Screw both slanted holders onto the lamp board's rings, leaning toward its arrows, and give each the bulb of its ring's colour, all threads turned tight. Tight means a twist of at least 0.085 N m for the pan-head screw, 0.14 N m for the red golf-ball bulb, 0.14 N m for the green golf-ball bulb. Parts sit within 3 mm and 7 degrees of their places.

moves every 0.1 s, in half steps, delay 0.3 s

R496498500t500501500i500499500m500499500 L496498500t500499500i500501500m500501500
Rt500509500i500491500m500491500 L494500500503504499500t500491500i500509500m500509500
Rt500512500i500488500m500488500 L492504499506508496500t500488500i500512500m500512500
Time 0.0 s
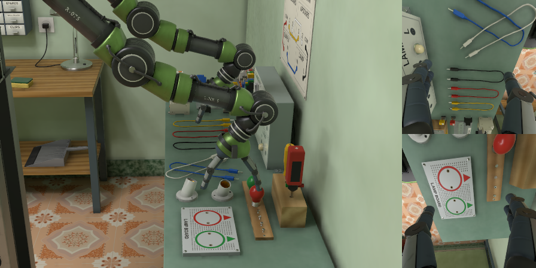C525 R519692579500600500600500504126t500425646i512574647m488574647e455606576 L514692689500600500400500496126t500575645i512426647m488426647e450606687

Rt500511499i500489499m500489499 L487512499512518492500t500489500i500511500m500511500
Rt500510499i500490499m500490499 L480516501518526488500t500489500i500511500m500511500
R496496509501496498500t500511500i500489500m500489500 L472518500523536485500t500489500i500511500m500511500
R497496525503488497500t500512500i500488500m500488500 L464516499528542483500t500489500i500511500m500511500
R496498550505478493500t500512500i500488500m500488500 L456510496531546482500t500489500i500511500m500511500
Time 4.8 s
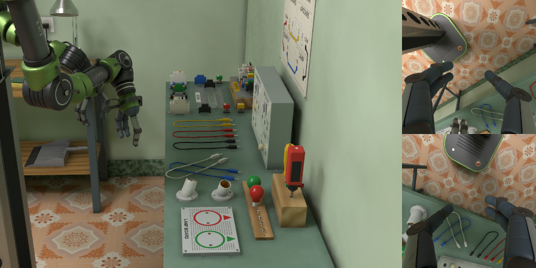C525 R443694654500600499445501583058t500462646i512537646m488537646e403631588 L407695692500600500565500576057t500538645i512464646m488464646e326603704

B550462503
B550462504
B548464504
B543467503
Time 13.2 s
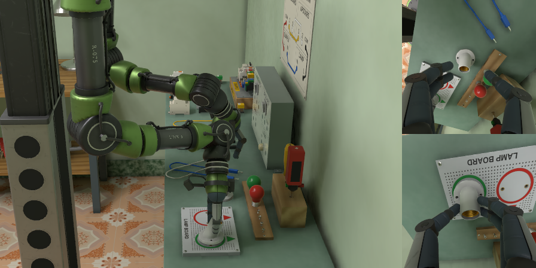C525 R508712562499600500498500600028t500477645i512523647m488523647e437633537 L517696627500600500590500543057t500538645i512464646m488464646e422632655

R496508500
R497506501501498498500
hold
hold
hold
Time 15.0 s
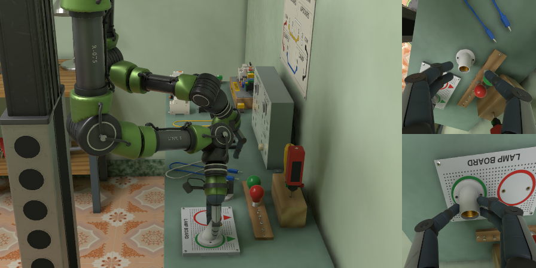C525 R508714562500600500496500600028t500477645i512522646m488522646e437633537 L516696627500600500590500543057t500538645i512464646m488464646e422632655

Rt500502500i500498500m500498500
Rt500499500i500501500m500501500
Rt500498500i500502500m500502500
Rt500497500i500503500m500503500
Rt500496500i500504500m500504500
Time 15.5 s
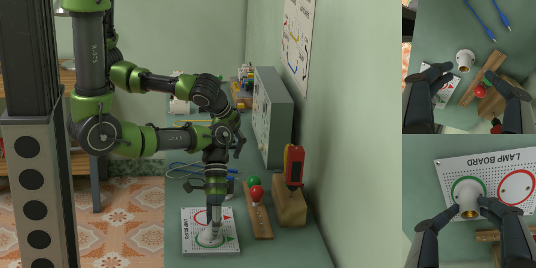C525 R508714562500600500496500600032t500475645i512524646m488524646e437633537 L516696627500600500590500543057t500538645i512464646m488464646e422632655

Rt500492500i500509500m500509500
Rt500493500
Rt500495500
hold
hold
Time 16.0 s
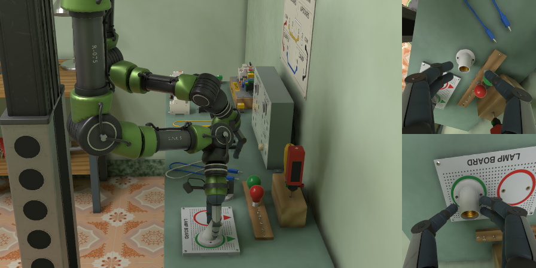C525 R508714562500600500496500600046t500468645i512531646m488531646e437633537 L516696627500600500590500543057t500538645i512464646m488464646e422632655

Rt500499500i500501500
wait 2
R497474501
R494450498500498500500 L498502499
R478436489500488500500 L497516490500502500500
R459442478500476500500 L497536480500504500500
R433458461500468500500 L497558469
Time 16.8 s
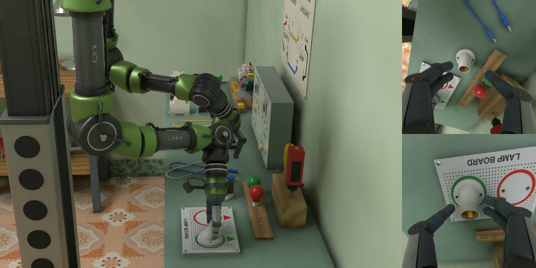C525 R508712562500600500496500600051t500465645i512534646m488534646e436633536 L517696627500600500590500543057t500538645i512464646m488464646e422632655

R412474449500466500500 L498570465501506498500
R398486441500464500500 L497574473
R393490439500464500500 L496568481
R393492439500462500500 L497556492500502500500
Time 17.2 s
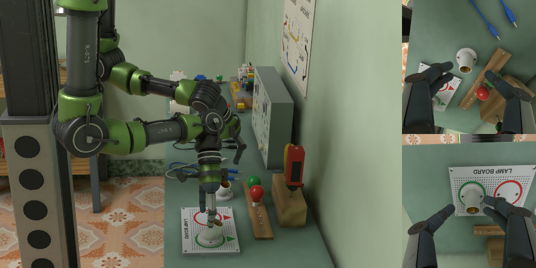C525 R500703558500600500482500598051t500465645i512534646m488534646e423631528 L517703624500600500591500542057t500538645i512464646m488464646e425632654

R393492437500462500500 L497542497
R397492439500462500500 L499526502
R400492442500464500500
R412492451500468500500
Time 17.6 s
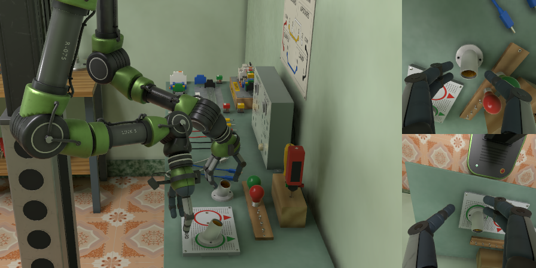C525 R482701547500600500461500592051t500465645i512534646m488534646e405622513 L516715620500600501592500540057t500538645i512464646m488464646e428633653

R428494459500474500500
R456496475500484500500
R479498488500492500500
hold
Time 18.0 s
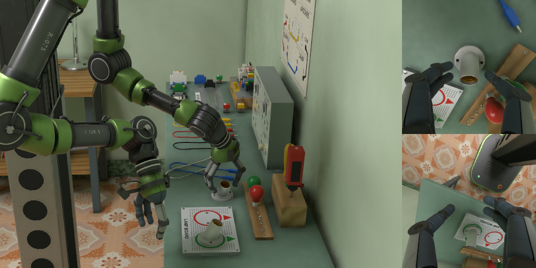C525 R465700537500600500442500582051t500465645i512534646m488534646e396610497 L516717621500600500592500540057t500538645i512464646m488464646e429633652

hold
hold
hold
hold
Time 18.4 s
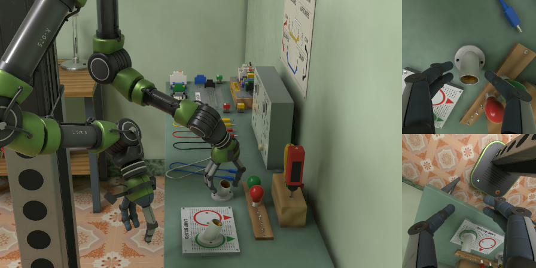C525 R461700534500600500438500578051t500465645i512534646m488534646e396607493 L516717620500600500592500540057t500538645i512464646m488464646e429633652

R499500502
hold
R500500504
hold
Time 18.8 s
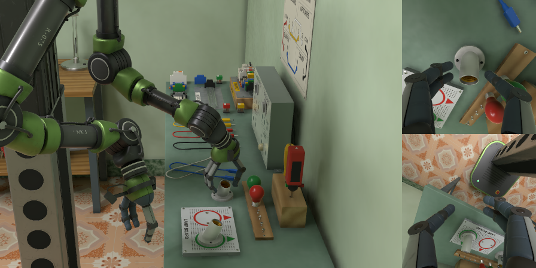C525 R461700535500600500438500578051t500465645i512534646m488534646e396607493 L516717621500600500592500540057t500538645i512464646m488464646e429633652

hold
hold
Lt500496500i500504500m500504500
Lt500495500i500505500m500505500
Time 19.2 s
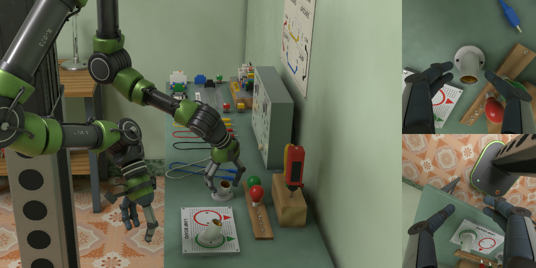C525 R461700535500600500438500578051t500465645i512534646m488534646e397608492 L516717621500600500592500540057t500538645i512464646m488464646e429633652

hold
Lt500495500i500505500m500505500
Lt500495500i500505500m500505500
Li500505500m500505500
Lt500495500i500505500m500505500
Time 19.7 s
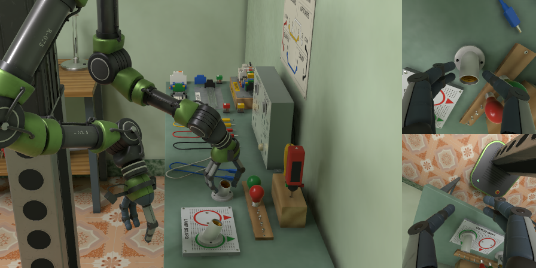C525 R461700535500600500438500578051t500465645i512534646m488534646e397608492 L516717621500600500592500540047t500533645i512468646m488468646e429633652

Lt500496500i500505500m500505500
Lt500496500i500505500m500505500
Lt500496500i500505500m500505500
Lt500496500i500504500m500505500
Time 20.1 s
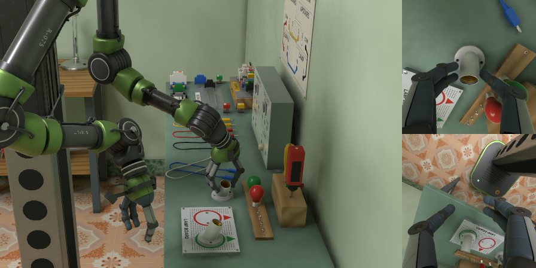C525 R461700535500600500438500578051t500465645i512534646m488534646e397608492 L516717621500600500592500540035t500527645i512474646m488474646e429633652

Lt500499500i500501500m500501500
Lt500496499i500503499m500503499
Lt500491497i500506498m500506498
Lt500489496i500508497m500508497
Li500507498
Lt500490497i500508498m500508498
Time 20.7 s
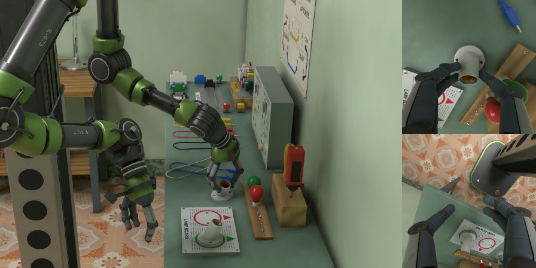C525 R461700535500600500438500578051t500465645i512534646m488534646e397608492 L516717621500600500592500540030t500524645i512478646m488478647e429633652

hold
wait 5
L500478500500498500500
L500458500500494500500
L500454496500482500500
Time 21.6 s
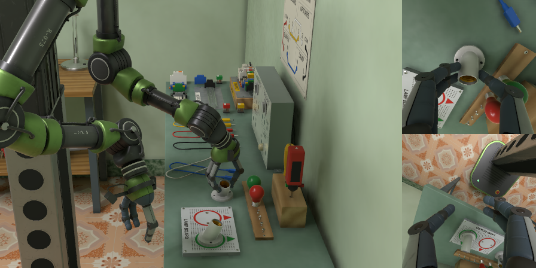C525 R461700535500600500438500578051t500465645i512534646m488534646e397608492 L516717621500600500592500540028t500523645i512478646m488478646e429633652

L497466492500470500500
L494480483500460500500
L491486473500456500500
L488490463500454500500
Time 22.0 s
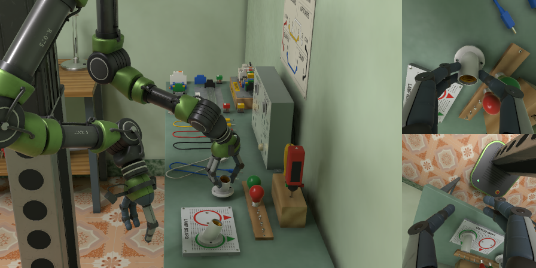C525 R461700535500600500438500578051t500465645i512534646m488534646e397608492 L516711620500600500589500545028t500523645i512478646m488478646e428633653

L485492456500454500500
L485494451500454500500
L483498449500456500500
L483498449499456502500
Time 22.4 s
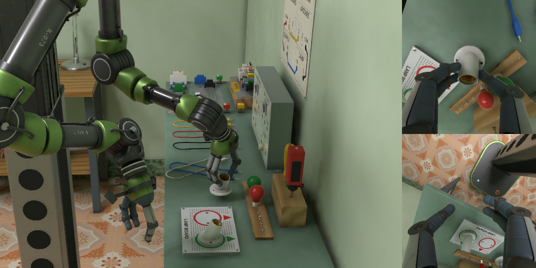C525 R461700535500600500438500578051t500465645i512534646m488534646e397608492 L515709615500600500574500567028t500523645i512478646m488478646e433633650

L485498451499456502500
L484498453499454502500
L483500450499454502500
L482500446500456500500
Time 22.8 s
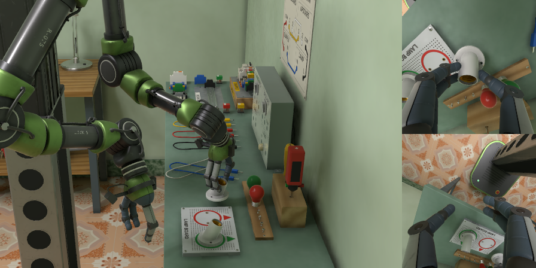C525 R461700535500600500438500578051t500465645i512534646m488534646e397608492 L512708606500600500553500585028t500523645i512478646m488478646e439633645

L481502443499456502500
L483502449499456502500
L486502458499456502500
L490504470500458500500
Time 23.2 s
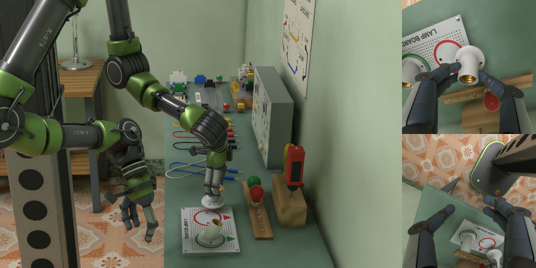C525 R462700535500600500438500578051t500465645i512534646m488534646e397608492 L509708597500600500528500596028t500523645i512478646m488478646e445632638

L493506480500462500500
L495512492500472500500
L497516497499482502500
L497514501499490502500
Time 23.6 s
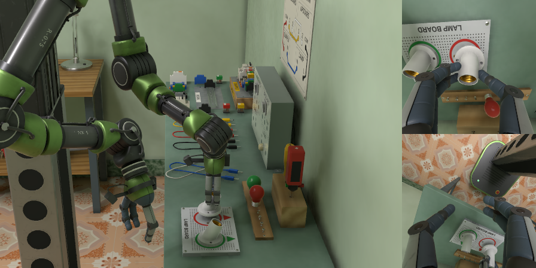C525 R462700535500600500438500578051t500465645i512534646m488534646e397608492 L507709589500600500502500600028t500523645i512478646m488478646e450630632

hold
hold
hold
L499504502
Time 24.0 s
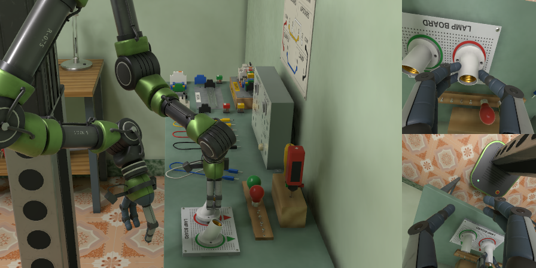C525 R462700535500600500438500578051t500465645i512534646m488534646e397608492 L507712588499600500491500600028t500523645i512478646m488478646e452629630

L497510503498502499500
L497512503
L497512503
hold
hold
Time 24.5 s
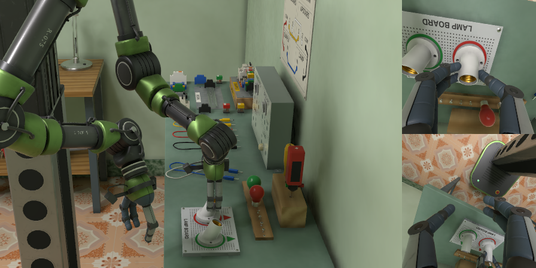C525 R462700535500600500438500578051t500465645i512534646m488534646e397608492 L507713588499600500491500600028t500523645i512478646m488478646e452629630

hold
L501500503501496498500
L501500503501492498500
hold
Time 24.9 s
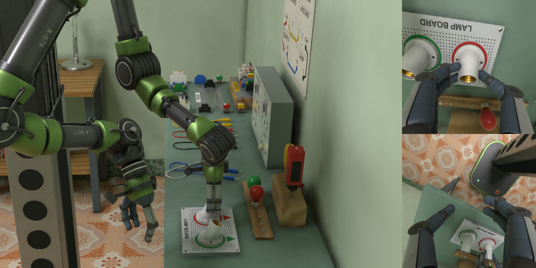C525 R461700535500600500438500578051t500465645i512534646m488534646e397608492 L506714588500600499491501600028t500523645i512478646m488478646e452629630

hold
hold
L499500502500504500500
L497500501500508500500t500491498i500509497m500509497
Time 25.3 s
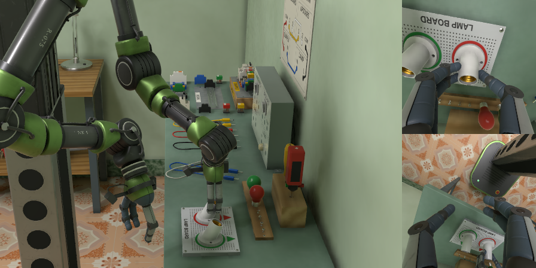C525 R461700535500600500438500578051t500465645i512534646m488534646e397608492 L507714588500600499488501599028t500523645i512478646m488478646e453629630

hold
hold
hold
Lt500493498i500506498m500506498
Lt500497500i500502500m500502500
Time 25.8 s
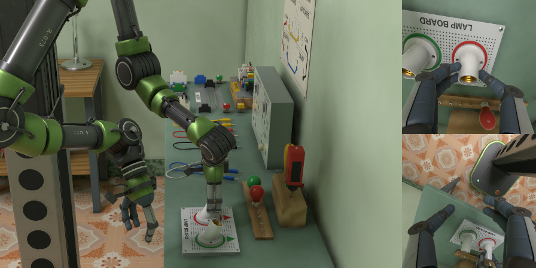C525 R462700535500600500438500578051t500465645i512534646m488534646e397608492 L507714588500600500491500600028t500524645i512478646m488478646e452629630

Lt500501500i500499500m500499500
Lt500502500i500498500m500498500
Lt500503500i500497500m500497500
Lt500504500i500496500m500496500
Lt500508500i500490500m500491500
Lt500507500m500492500
Lt500505500m500494500
hold
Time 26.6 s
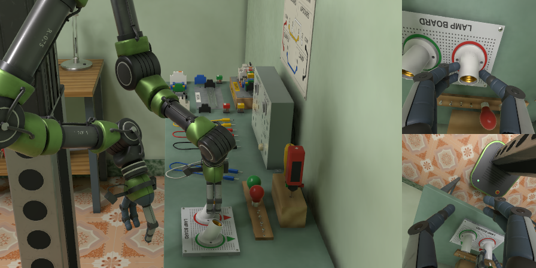C525 R462700535500600500438500578051t500465645i512534646m488534646e397608492 L507714588500600500491500600037t500529645i512474646m488474646e452629630

hold
Lm500499500
hold
hold
Rt500508500i500492500m500492500 L499476504t500492500i500508500m500508500
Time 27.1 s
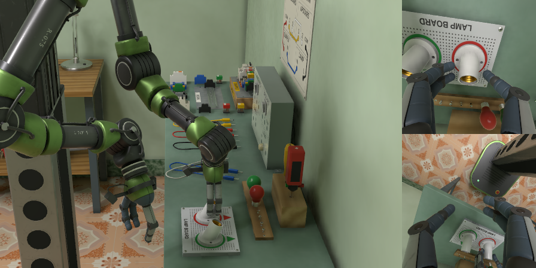C525 R462700535500600500438500578051t500465645i512534646m488534646e397608492 L507714588500600500491500600051t500535645i512466646m488466646e452629630

Rt500512500i500488500m500488500 L498452506498502499500t500488500i500511500m500512500
Rt500512500i500488500m500488500 L495436518497512497500t500488500i500511500m500512500
R500498504t500512500i500488500m500488500 L490438532497524497500t500489500i500511500m500512500
R520492516500504500500t500504499i500497499m500497499 L480446563501532498500t500497499i500502500m500503499
R542486531500506500500t500514495i500490497m500490497 L474454589504532501500t500487495i500510497m500510497
R569478548502510501500t500502500i500499500m500499500 L469462608503534503500t500499500i500502500m500501500
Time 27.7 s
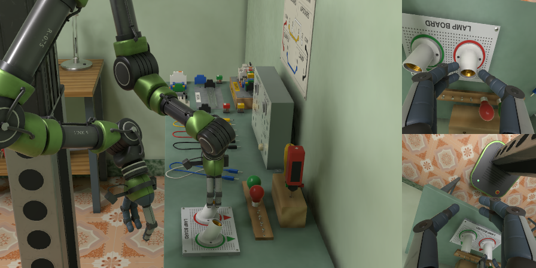C525 R462700535500600500438500578028t500477645i512523646m488522646e397608492 L506706590501600498495502600029t500523645i512477646m488478646e448631635

R587476559502514501500t500510497i500492498m500492498 L468468616503536503500t500490497i500508498m500508498
R599478566502516501500t500496503i500501502m500501502 L468470616502540501500t500503503i500499502m500499502
R604484568500516500500t500503500i500497500m500497500 L469470614503540499500t500496499i500503499m500504499
R606490571500514500500t500495502i500502501m500503501 L469470613503540499500t500488495i500510497m500510497
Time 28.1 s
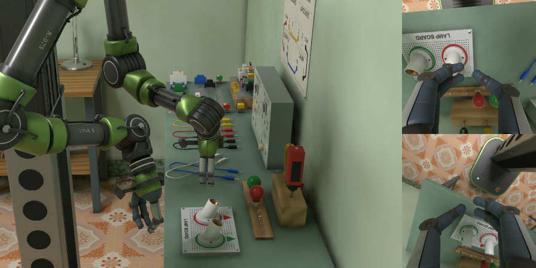C525 R469697540499600500441499581013t500486644i512516645m488516645e398615504 L502698605500600499515501599014t500515643i512483645m488484645e435633648

R606496571500514500500i500501501m500502501 L472472607503538499500t500503501i500499501m500498501
R606498571502514501500m500502501 L474474595501534498500
R606498571502514501500 L477478577500528500500t500510504
R606498569502514501500 L483486549
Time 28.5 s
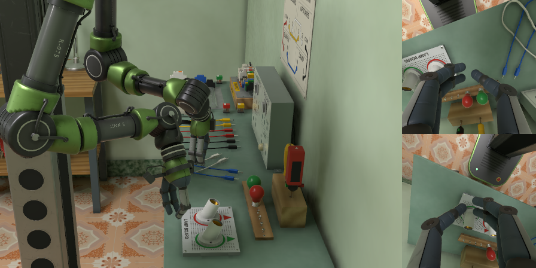C525 R488695552499600501449499586011t500486645i512515646m488515646e413626519 L497693625500600500539500592000t500507641i512490644m488491644e419631660

R606500569500516500500
R606502569501516498500 L498498506503502499500
R606508569503516499500
R603522567503516499500
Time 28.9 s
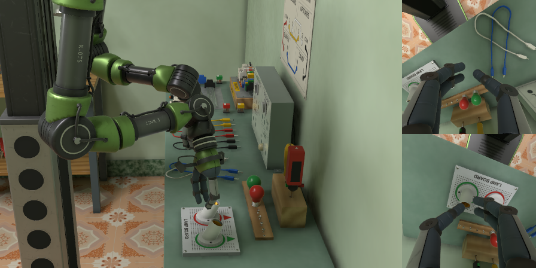C525 R506695565499600502457498590015t500483645i512516647m488516647e431632532 L493690637499600500552501585015t500517645i512484647m488484647e409628663

R598538563502514501500
R588556560502514501500
R580568554502514501500
R568574546503514499500
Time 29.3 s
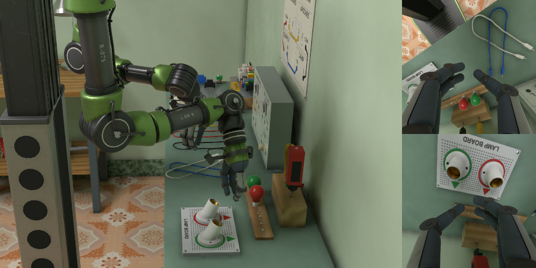C525 R525697577499600503466497594015t500483645i512516647m488516647e451632546 L493690637500600501553500585016t500517645i512484647m488484647e409628663

R557572537501512498500
R536564523501508498500
R517552511500506500500
R501532503
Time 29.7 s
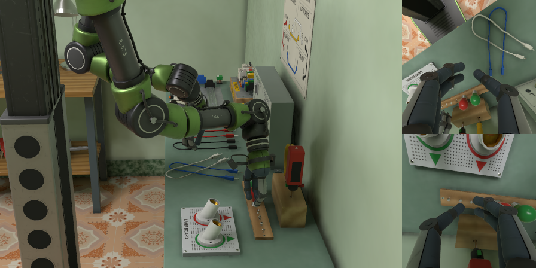C525 R539709587498600504474496596015t500483645i512516647m488516647e468627557 L493690637500600501553500585016t500517645i512484647m488484647e409628664

R498514499
hold
hold
hold
